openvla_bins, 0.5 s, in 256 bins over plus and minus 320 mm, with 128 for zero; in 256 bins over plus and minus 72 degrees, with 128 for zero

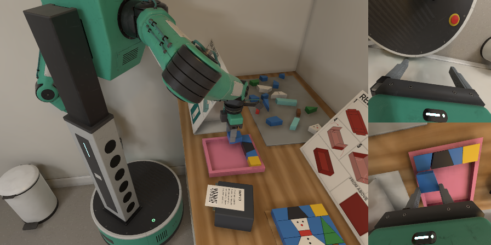R 185 47 974, 5 78 63, 9 62 -78, 49. L -465 174 1597, 5 78 63, -99 11 -6, 110. Base. Camera 1593, -5 -77 -63

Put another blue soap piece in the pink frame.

127 130 129 128 128 128 99 128 128 128 128 128 128 255 128 128 128
